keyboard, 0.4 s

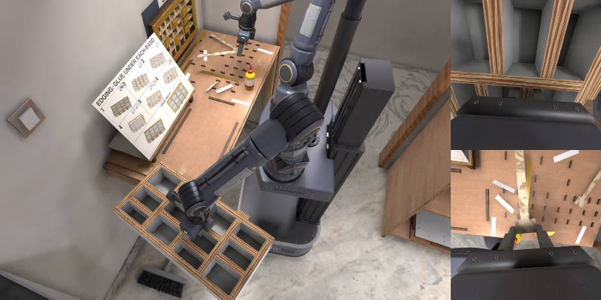R 54 865 1138, -16 99 4, 18 -1 98, 43. L -88 904 321, 0 100 0, 59 0 80, 18. Base. Camera 1879, -1 83 56, 100 2 0

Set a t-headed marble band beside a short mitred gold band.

R> a41 r1 s87 q4 l1 x10 L> x18
